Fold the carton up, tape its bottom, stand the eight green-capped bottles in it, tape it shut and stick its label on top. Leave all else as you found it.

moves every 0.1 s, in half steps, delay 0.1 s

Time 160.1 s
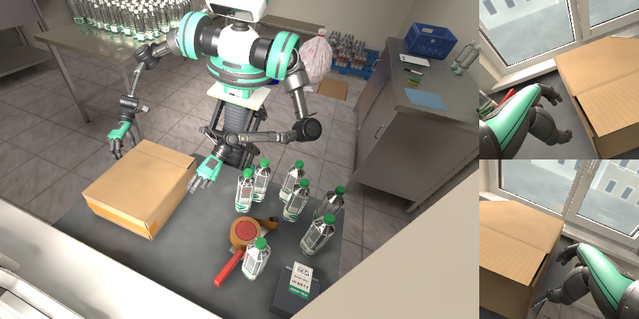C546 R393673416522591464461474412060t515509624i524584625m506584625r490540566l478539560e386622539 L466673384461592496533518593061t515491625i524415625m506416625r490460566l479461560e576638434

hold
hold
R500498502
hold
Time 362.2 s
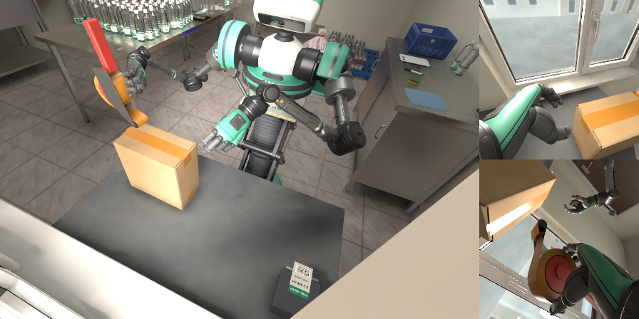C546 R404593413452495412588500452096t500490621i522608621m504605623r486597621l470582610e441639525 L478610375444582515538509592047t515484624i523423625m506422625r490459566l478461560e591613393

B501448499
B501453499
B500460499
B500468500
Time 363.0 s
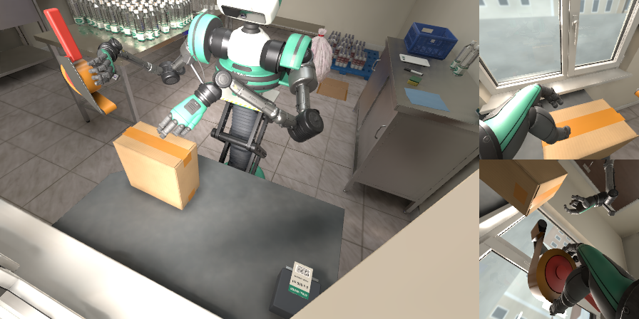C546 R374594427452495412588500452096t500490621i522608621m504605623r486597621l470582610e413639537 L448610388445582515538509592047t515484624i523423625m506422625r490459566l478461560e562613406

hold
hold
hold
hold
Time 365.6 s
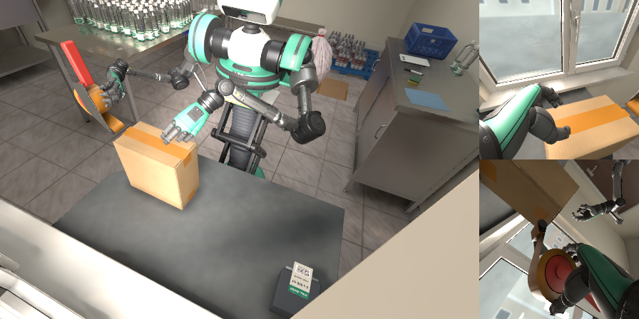C546 R377613425452495412588500452096t501490621i522608621m504605623r486597621l470582610e423647539 L451616387445582515538509592047t515484624i523423625m506422625r490459566l478461560e565615407

R533502487500504506500 L504546500
R531502487 L502542500
R529500488 L500542502
R525498490500500502500 L500538500
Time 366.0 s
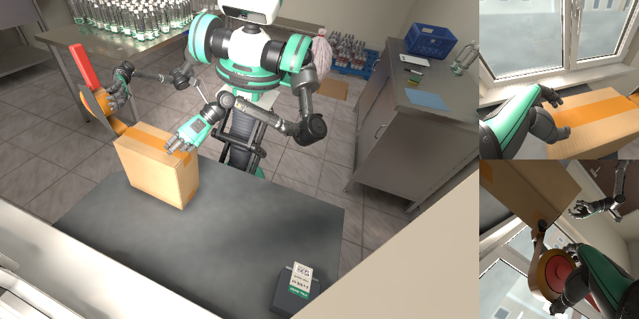C546 R383614423450494413587503450096t501490621i522608621m504605623r486597621l470582610e425647540 L452626386444582515538509592047t515484624i523423625m506422625r490459566l478461560e568620409

R523500492 L502524500
R519498492
R511500493 L500512500t498500500
Lt497501500m500501500
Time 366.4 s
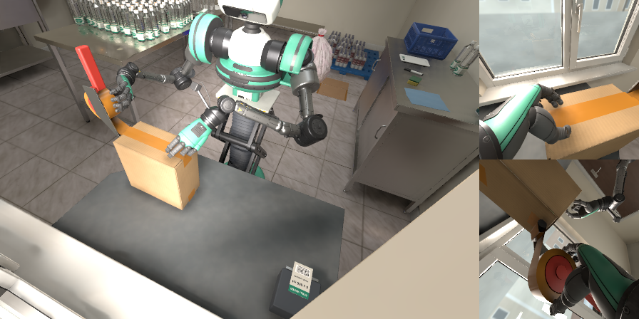C546 R387614421450494413587504450096t500490621i523608622m504605623r486597621l471582610e426648540 L452629387444581515538509592046t517483624i523423625m507421625r490459566l478461560e569622410

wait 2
R504494498 Lt496501500
R506490497 Lm499502501
R506486497 Lt495501500
R504484496
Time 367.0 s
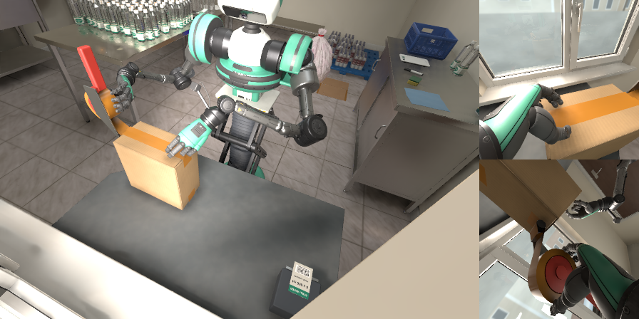C546 R388613421450494413587505450096t499490621i523608622m504605623r486597621l471582610e425647540 L452629386444581515538509592047t517484624i523423625m507422625r490459566l478461560e569622410

R504484498e501502492 Lt495500500
R504486498e501504492 L500512502t494500500m499501500
R502490498e502504494
R502494498e500502498
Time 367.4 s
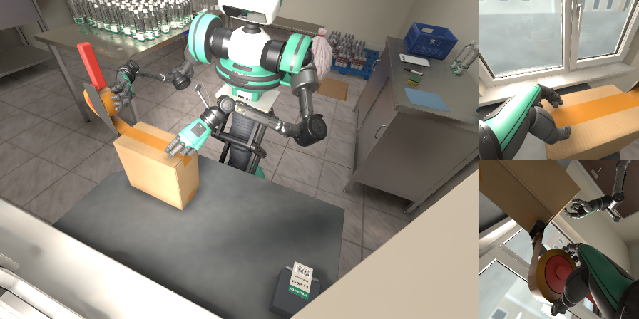C546 R388611421450493413587505450096t498490621i523608622m505605623r487597621l471582610e425647540 L452628386444581515538509592047t516484624i523423625m507422625r490459566l478461560e569622410

Re502500500
Lt494500500
hold
R496500500 Lt493501500
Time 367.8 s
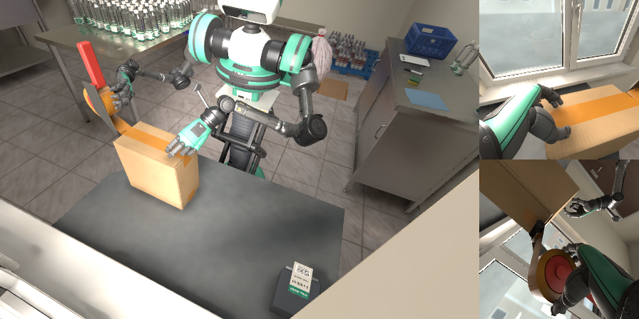C546 R388610421451493413587505450096t498490621i523608622m505605623r487597621l471582610e424647540 L452628386444581515538509592047t516484624i523423625m506422625r490459566l478461560e569622410

R486498505 Lt493501500
R477488510
R471470514500500500500
R469454515500500502500 Lm499502500
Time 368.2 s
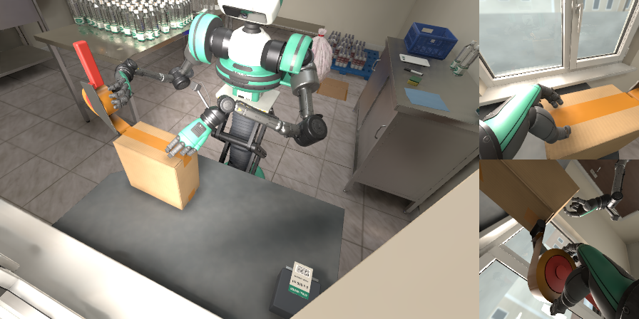C546 R386610422451494413587504451096t500490621i523608621m504605623r486597621l471581610e424647539 L452628386444581515538509592046t516484625i523423625m506422625r490459566l478461560e569622410

R471448514502500504500
R479456508 Lt492501499
R490476503 Lm500503500
Lt492502499
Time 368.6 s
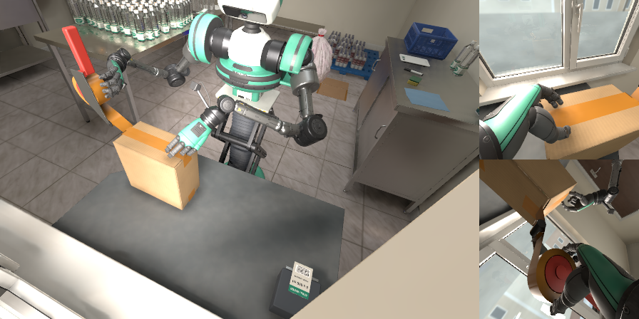C546 R380601424451494413587506451096t500490621i523608621m504605623r486596621l471581610e417642539 L452628387444581515538509592046t516484624i523423625m506422625r490459566l478461560e569622410

hold
hold
R502498498500500502500 Lt492501500
R496496502 L502508500
R473484514 L504480504
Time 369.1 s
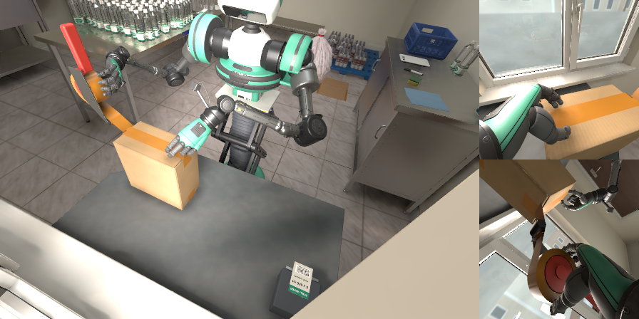C546 R380600425451493413587507451096t500490621i523608621m504605623r486596621l471581610e417642539 L452628386444581515538509592046t516484624i523423625m506423625r490459566l478461560e569622410

R448468526 L507448509e497476486
R446458524508502499500 L513410513t497501500m500499500e496460480
R469462509517502493500 L527398516t505500500e502456480
R524476478527502486500 L559406517498502496500t506499500e527458486
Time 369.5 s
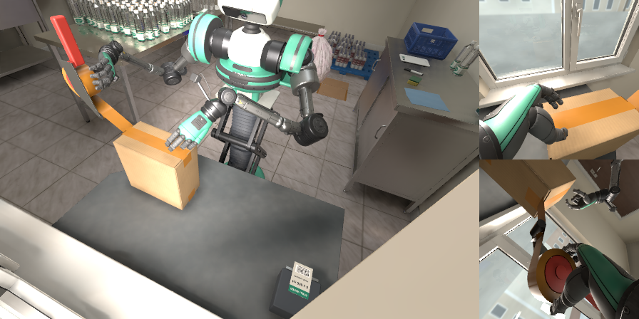C546 R372596428451495413587508451096t500490621i523608621m504605623r486596621l471581610e413639538 L453620388444582515538508592046t508485624i523423625m506424625r490459566l478461560e568618408

R575496448536502479500 L591426514497502492500t505499500
R610506427540504475500 L614442505497502488500
R617508423540504475500e428388478 L619452498495504488500t501500500
R602510434536504479500e439392463 L603470486493506487500
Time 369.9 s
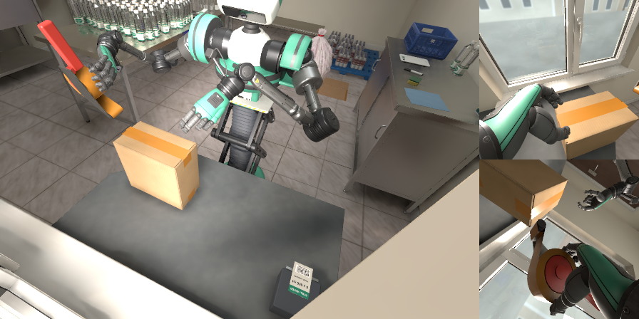C546 R382595420450521416587508451096t500490621i523608621m504605623r486596621l471581610e401624539 L468604390448584514539509592046t514484624i523423625m506423625r490459566l478461560e577610406

R579510448532502481500e459432442 L584484477493506487500
R568510455528502482500e479478420 L575494470493506487500
R577512446530502478500e494512383 L580500460491508487500
R594510433534502477500 L589506447489510485500
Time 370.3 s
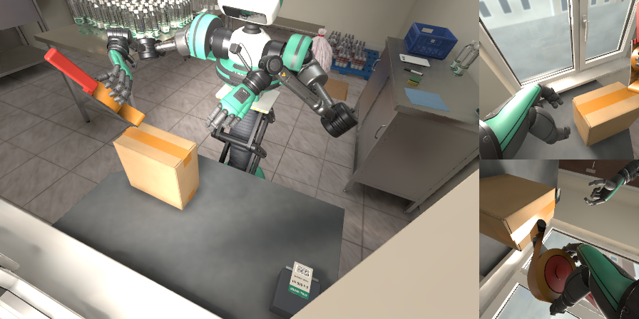C546 R399599409453547425586508450096t500491621i523608621m504605623r486596621l471581610e392609529 L487600386456589511543510590046t515484624i523423625m506423625r490459566l478461560e592606410

R607510425538502475500 L598512436489510483500
R613510421540504475500 L604514432487510483500
R615510421540504475500 L606512432485510483500
R613510423540504475500 L604512432485510483500
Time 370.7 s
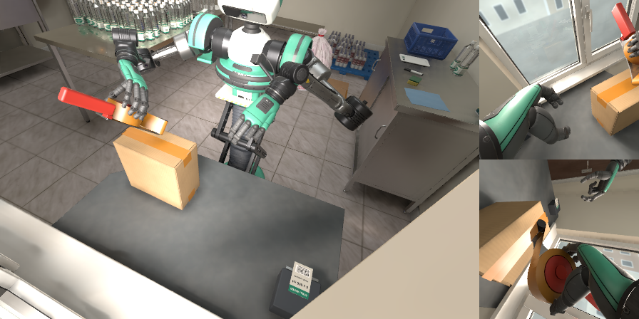C546 R419603395461572442587507450096t500491621i523608621m504605623r486596621l471581610e395611498 L506602374466594507550512586046t515484624i523423625m506423625r490459566l478461560e605602417

R611512423542502473500 L604512434485510483500
R609514421542504473500 L602514434485512483500
R609516421540504473500 L593512441487510483500
R609516421540504473500 L576510452491508487500
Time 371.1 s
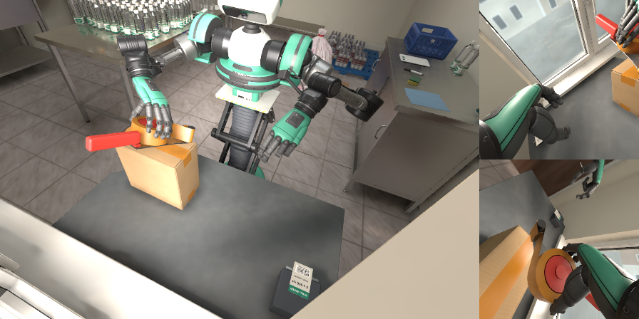C546 R441607380474591469586507450096t500491621i523608621m504605623r486596621l471581610e409605471 L527605360478597499557514581046t515484624i523423625m506423625r490459566l478461560e615598425

R596514430534502477500 L549504470493504491500
R577510444528502480500 L523502488
R547506466517502487500 L504500500
R519500486
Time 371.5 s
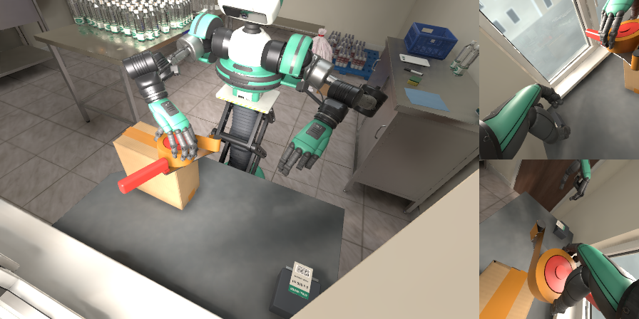C546 R461611367488599494586508450096t500491621i523608621m504605623r486596621l471581610e429595454 L538607353484599495561514578046t515484624i523423625m506423625r490459566l478461560e618596427

hold
hold
hold
hold
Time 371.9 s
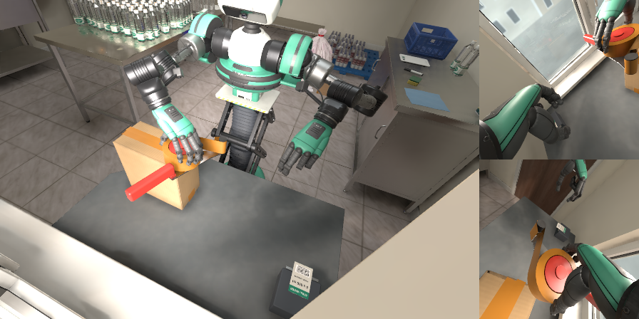C546 R464611365490600497586507450096t500491621i522608621m504605623r486596621l471581610e433593452 L538607353484599495561514578046t515484624i523423625m506423625r490459566l478461560e618596428

hold
B500503500
B500509500
B500519500
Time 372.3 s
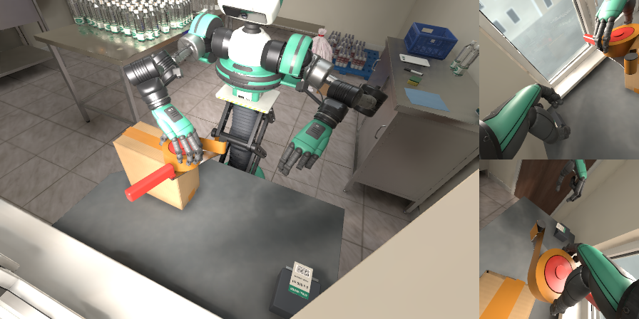C546 R464611365491600497586507450096t500491621i522608621m504605623r486596621l471581610e433593452 L538607353484599495561514578046t515484624i523423625m506423625r490459566l478461560e618596427

B500530500
B499539500
B499547500
B499552500
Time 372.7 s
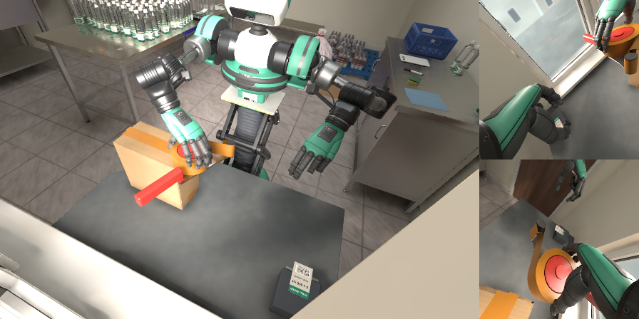C546 R473611361491600497586506450096t500491621i522608621m504605623r486596621l471581610e442593448 L547606349485599494561514578046t515484624i523423625m506423625r490459566l478461560e628596423

R502496502 B500555500
B499556499
B499556499
B499554500
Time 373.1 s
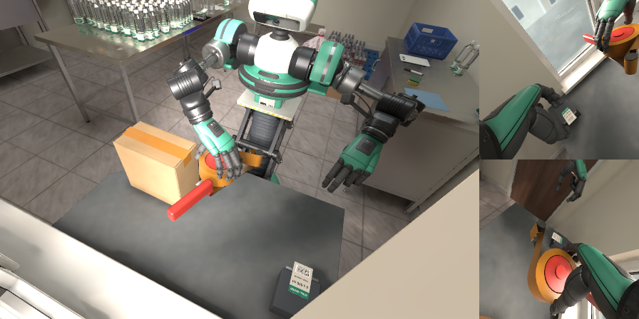C546 R493611353491600497586507450096t500491621i522608621m504605623r486596621l471581610e462593439 L567607340484599495561514578046t515484624i523423625m506423625r490459566l478461560e647596415

B500549500
B500543500
B499535500
B499526500
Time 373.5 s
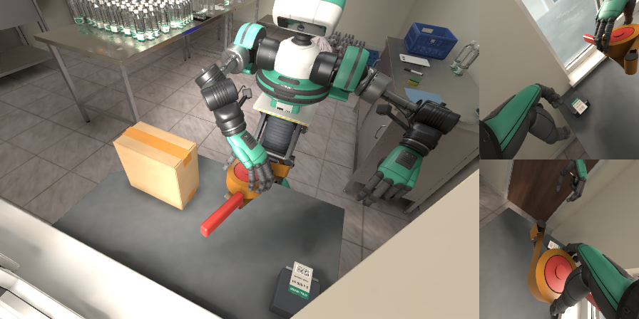C546 R512611344490599497586507450096t500491621i522608621m504605623r486596621l471581610e480593431 L586607332484599495561514578046t515484624i523423625m506423625r490459566l478461560e666596407

B500516500
hold
hold
hold
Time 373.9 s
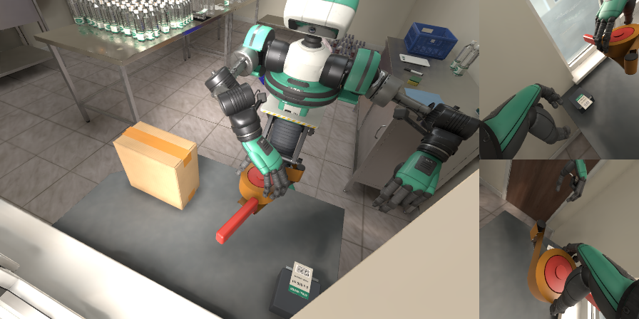C546 R519611342490599497586507450096t500491621i522608621m504605623r486596621l471581610e487593428 L594607329484599495561514578046t515484624i523423625m506423625r490459566l478461560e673596404

hold
hold
hold
hold
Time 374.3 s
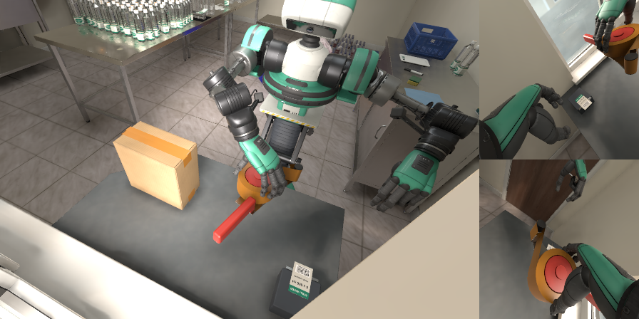C546 R518611342491600497586507450096t500491621i522608621m504605623r486596621l471581610e487593428 L592607330484599495561514578046t515484624i523423625m506423625r490459566l478461560e672596404

hold
hold
R498530502
R496566502
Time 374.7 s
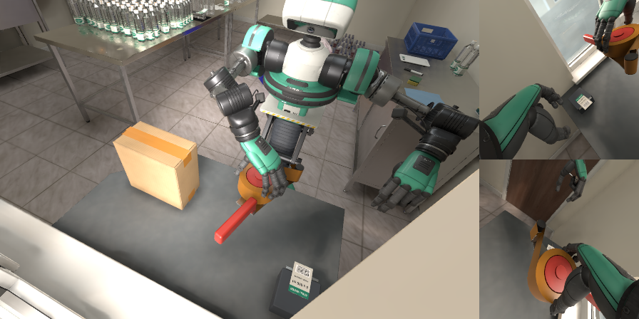C546 R518612342491600497586507450096t500491621i522608621m504605623r486596621l471581610e487593428 L592607329484599495561514578046t515484624i523423625m506423625r490459566l478461560e673596404

R492604501
R490616501
R490626501
R492626501
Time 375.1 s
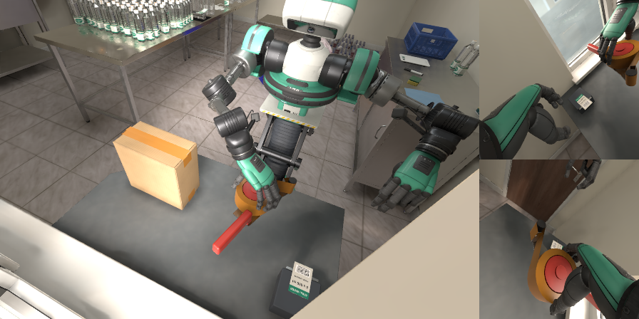C546 R517629342491600497586507450096t500491621i522608621m504605623r486596621l471581610e485603431 L593607329484599495561514578046t515484624i523423625m506423625r490459566l478461560e673596404

R492624503
R494620503
R494608501
R498596500
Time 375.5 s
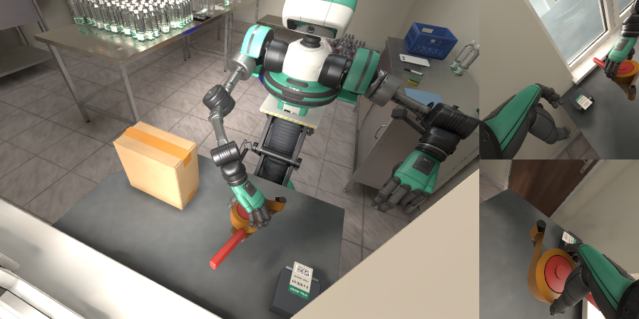C546 R516655342491600497586507450096t500491621i522608621m504605623r486596621l471581610e485614435 L593607329484599495561514578046t515484624i523423625m506423625r490459566l478461560e673596404

R498586502
R500580502
R500568502
R502558500
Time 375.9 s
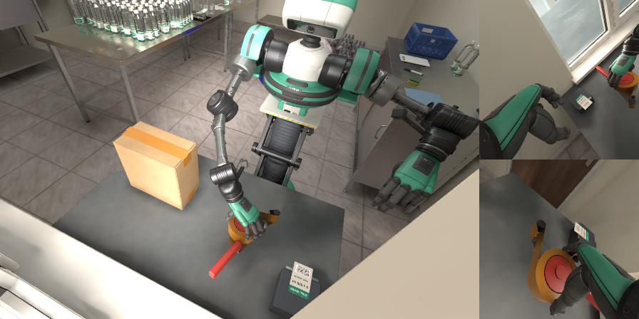C546 R515674342491600497586506450096t500491621i522608621m504605623r486596621l471581610e489619436 L593607329484599495561514578046t515484624i523423625m506423625r490459566l478461560e673596404

R500542500
R502528500
R500514502
hold
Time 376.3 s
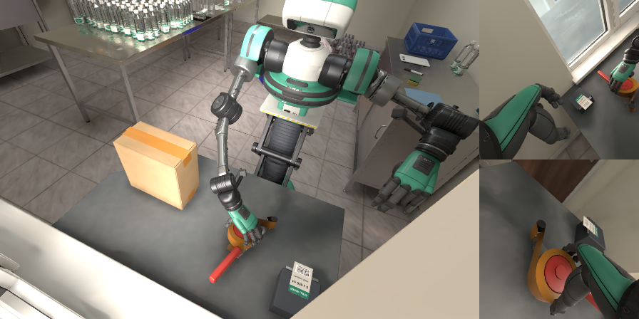C546 R515684342491600497586506450096t500491621i522608621m504605623r486596621l471581610e492621435 L593607329484599495561514578046t515484624i523423625m506423625r490459566l478461560e673596404

hold
Li500499500
Lt500503501i500495501m500504498
Lt500512502i497486502m499518488
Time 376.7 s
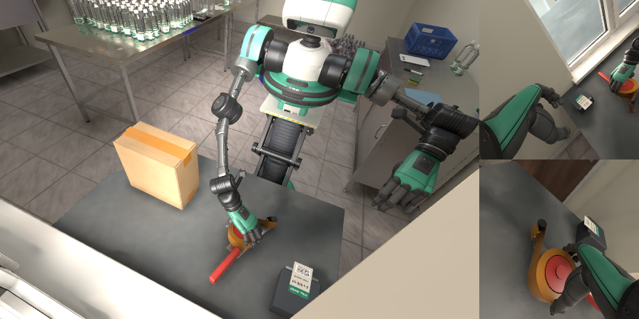C546 R515684342492600497586506450096t500491621i522608621m504605623r486596621l470581610e493621435 L593607330484599495561514578046t515484624i523423625m506423625r490459566l478461560e672596404

Lt500521500i495479500m499531469
Lt500523498i494480498m500526460
Lt501517497i495485497m501514463
Lm501503480
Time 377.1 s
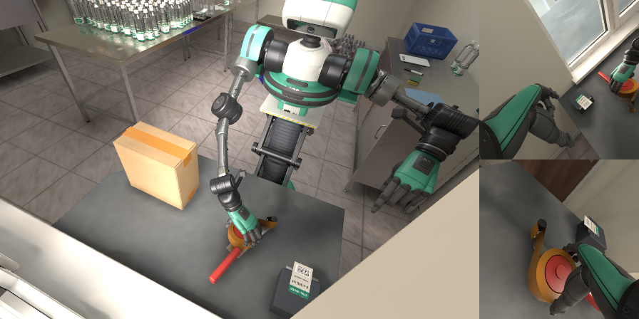C546 R515684342492600497586506450096t500491621i522608621m504605623r486596621l470581610e493621435 L593607330484599495561514578065t515507625i518399625m505454589r490459566l478461560e673596404

Li498497499m501501492
Lm500501497
R500500500500500502500t498526503i498494502m500492501r501492500l503495500 L500500498500498500500t499498501i499503501
Rt499509502i499498501m500497501r500497500l501498500 L501508484494490500500t500492501i500509501
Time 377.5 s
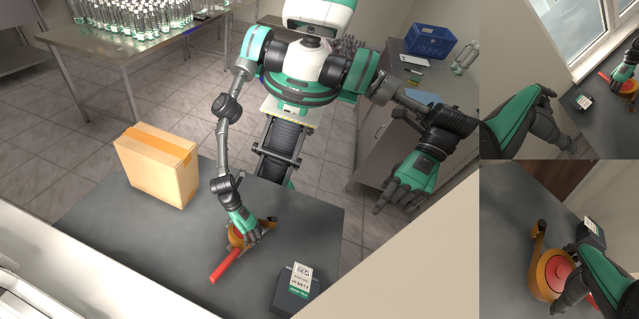C546 R515685342492600497586506450096t500491621i522608621m504605623r486596621l470581610e493621435 L593607329484599495561514578072t515512623i515395624m506456575r490459566l478461560e673596404

Rt500499500i500501500m500501500r500501500l500501500 L503518464490480499500t500489501i500511501
Rt500499500i500501499m500501500r500501500 L503530442482466499500t500487501i500512500
Rt500499500i500502499m500502500r500502500l500503500 L500540424476456500500i500512500
Ri500502498m500503500r500503500l500505500 L481556420464454503500i500506500
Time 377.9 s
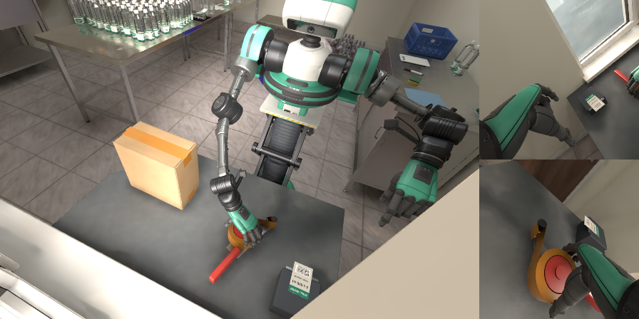C546 R515684342491600497586506450096t500487620i522610621m504606623r486598621l470582610e493621435 L593611321487598484548520586051t515499626i515409625m506457574r490459566l478461560e671597403

Rt502497499i500507496m500506499r501507500l501507499 L458568428453460510500t500497498i500505500
R500500500t508487495i499514491m500511495r501516496l501515495 L428574454445476515500t500503499
R500496500t512483492i499516489m500512493r501520492l501522489 L409572480442492519500t500492500i500513499m500500499r500500499l501500499
R500476500t509484490m500514489r501519489l500527483 L400570500442502521500t500497500i500501500m501500500r500501500l501500500
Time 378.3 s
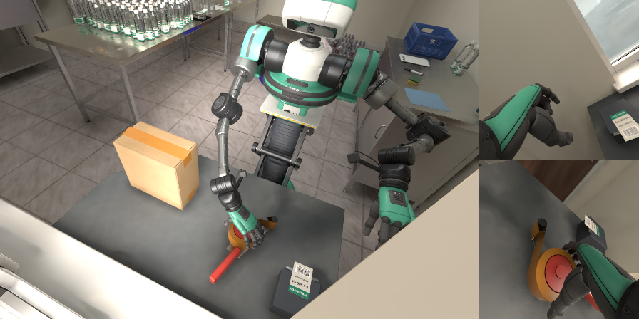C546 R515685342491600497586507450096t505479618i522621614m504615620r486610619l470594608e493621435 L583624307486587452525550583046t515497624i515416625m506457574r490459566l478461560e666608400

R500452500t506488491i500506495r501516488l500524481 L399566508444508521500t500495500m500500501
R498424500t507493493m500510492 L398564524450514520500m500500501
R494402501498502498500t505496496m500506496r500507494e467488507 L396560540456520516500e432608547
R476394504489510493500l499504496e450502528 L399554560467526515500i500499500e442588549
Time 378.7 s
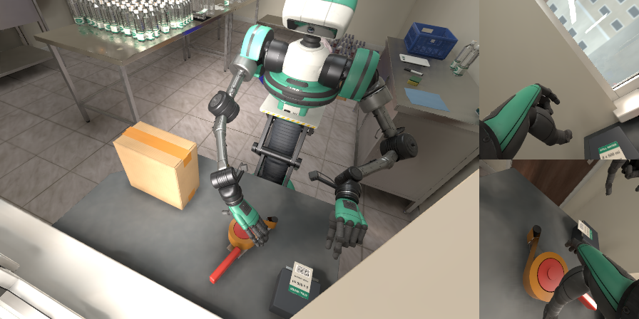C546 R515674342491600497586506450096t515464607i521629607m504628610r487629606l471620590e489620436 L563635309471562427520578559040t515491624i515416625m506457575r490460566l479461560e655629404

R453404510477520486500l499504496 L404544572475532512500
R430410516467528481500t498500499l499504495 L409536581481536508500
R418406519460534477500l499503496 L411534581483536507500e460548547
R410400519456536474500 L422530572485532507500e467534535
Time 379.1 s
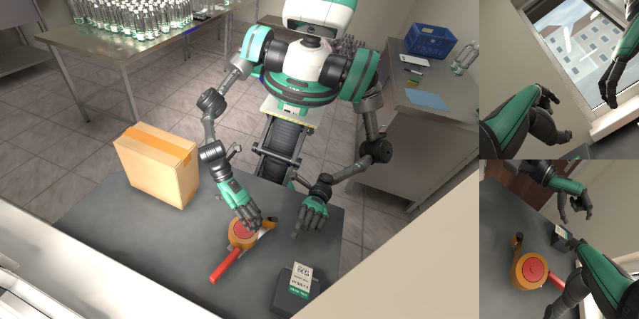C546 R504652344500597477576485436096t515463607i521630607m504631608r487631604l470623586e473624449 L541644325449546427525589538040t515491624i515416625m506457575r490460566l479461560e643646416

R410400519454536474500 L439524557490526505500e479516514
R410402517454538474500 L463512537494518503500e492504501
R412402517454538474500 L485504517
R412402517454538474500
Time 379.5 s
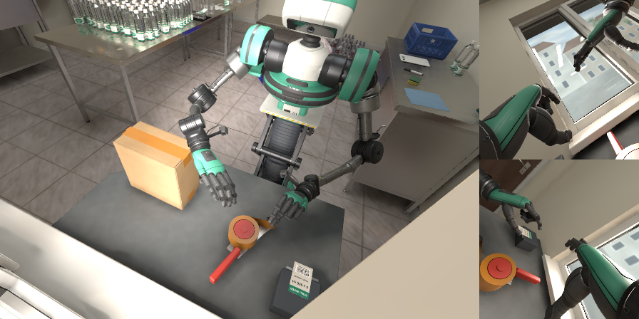C546 R488634346506587451556456430096t515463607i521630607m504631608r487631604l470623585e465628462 L532648333439541432528591531040t515491624i515416625m506457575r490460566l479461560e640648418

R414402517454536474500
R412404517454538474500
R414404515454538474500
R417404513454538474500e544548506
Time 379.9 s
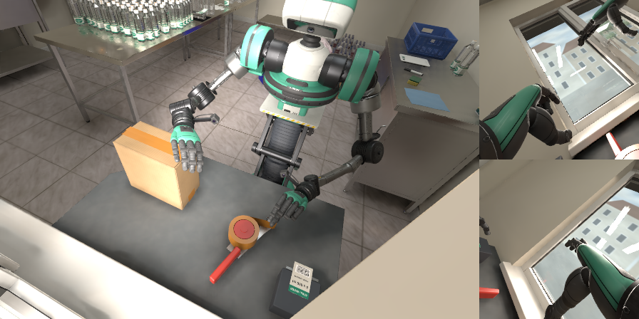C546 R471614348504566425528427437096t515463607i521630607m504631608r487631604l470624585e463633474 L532647333438541433527591530040t515491624i515416625m506457575r490460566l479461560e640648418

R419404513454536474500e583564469
R416412523464538473500e609564445
R416426539478536474500e605544438
R431456561506528476500
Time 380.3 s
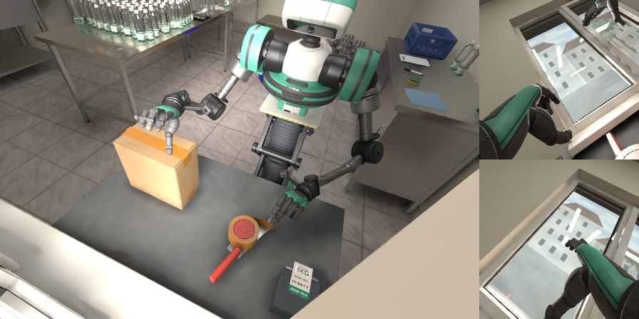C546 R455594351493543410499410457096t515463607i521630607m504631608r487631604l470624585e476643471 L532647333439541433527591530040t515491624i515416625m506457575r490460566l479461560e640648418

R451494578536514481500e520500478
R468522592559504485500e487486487
R478534597569498486500e473474484
R482538595571496486500e450464494 L500500500
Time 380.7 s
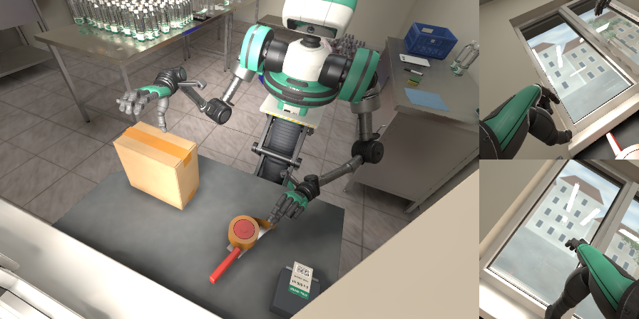C546 R445594368492566425485425436096t515463607i521630607m504631608r487631604l470624585e482644465 L532647333439541433527591530040t515491624i515416625m506457575r490460566l479461560e640648418

R482536593571494486500e433454505
R483536589567494486500
R483532581561494487500
R489528565551496490500
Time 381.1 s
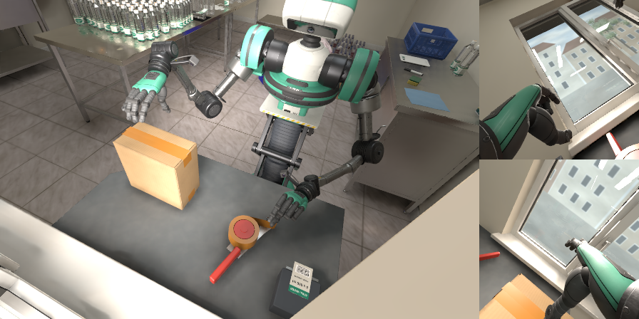C546 R442602387502593462482463409096t515463607i521630607m504631608r487631604l470624585e472637465 L532647333439541433527591530040t515491624i515416625m506457575r490460566l479461560e640648418

R492520548539496493500e476474500
R496512528522498496500
hold
hold
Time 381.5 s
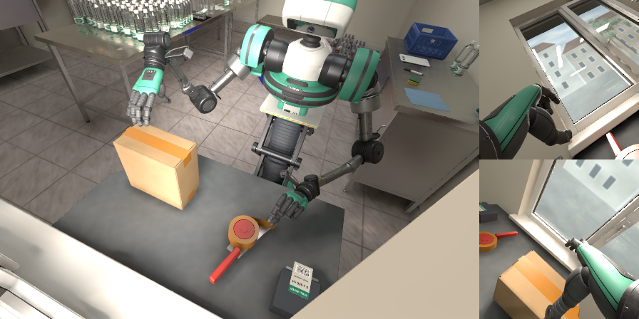C546 R441606397506599484483486403096t515463607i521630607m504631608r487631604l470624584e466631466 L532647333439541433527591530040t515491624i515416625m506457575r490460566l479461560e640648418

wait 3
R500502500
R500502498
hold
hold
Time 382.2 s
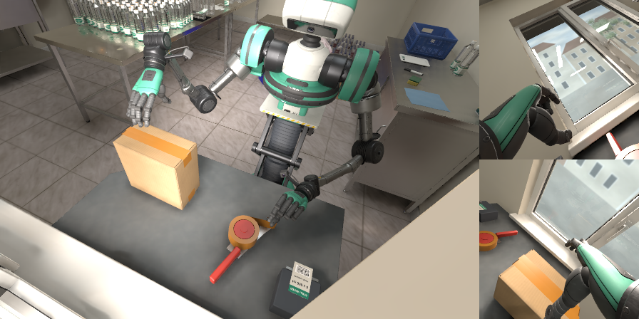C546 R440607397506599485483486403096t515463607i521630607m504631608r487631604l470624584e466631466 L532647333439541433527591530040t515491624i515416625m506457575r490460566l479461560e640648418

hold
B500502500
B500510500
B501524500
B502539500
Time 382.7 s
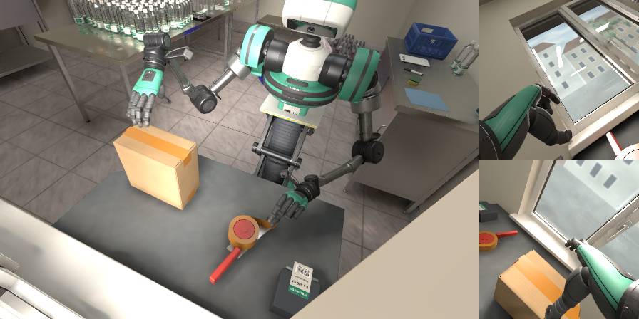C546 R441607396506599484483486403096t515463607i521630607m504631608r487631604l470624584e467631465 L533647333439541433528591530040t515491624i515416625m506457575r490460566l479461560e641648418

B502549501
B502554501
R506498499 B502552501
B502544500
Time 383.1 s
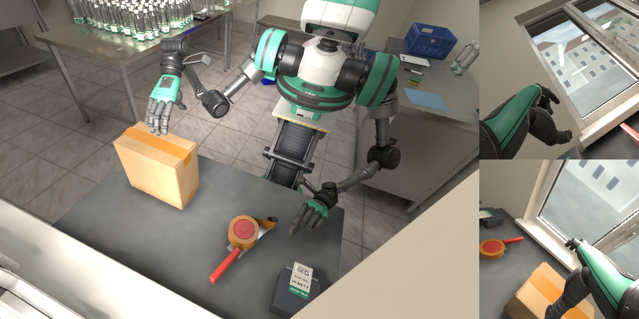C546 R458607387506599485483486402096t515463607i521630607m504631608r487631604l470624584e483631457 L550648324439541432527591531040t515491624i515416625m506457575r490460566l479461560e657648410

B501530500
B500515500
hold
hold
